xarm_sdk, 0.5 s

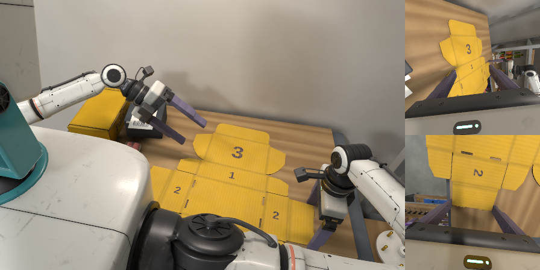R 341 -490 826, 0 0 -100, 100 -6 0, 122. L 502 -126 929, -3 -82 -57, -7 -57 82, 100. Base. Camera -86 -250 1517, 70 11 -71, 19 -98 4
right.set_servo_cartesian([341.5, -490.0, 826.0, -180.0, 0.2, 86.7])
right.set_gripper_position(813)
left.set_servo_cartesian([501.7, -126.2, 928.7, 125.1, -2.0, -3.7])
left.set_gripper_position(664)
base.move(0.0, 0.0, 0.0)

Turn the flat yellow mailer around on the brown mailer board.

right.set_servo_cartesian([396.0, -471.3, 825.0, -180.0, -0.1, 89.8])
right.set_gripper_position(797)
left.set_servo_cartesian([535.3, -98.2, 929.5, 125.0, -2.0, -0.1])
base.move(-25.5, 1.1, -4.2)
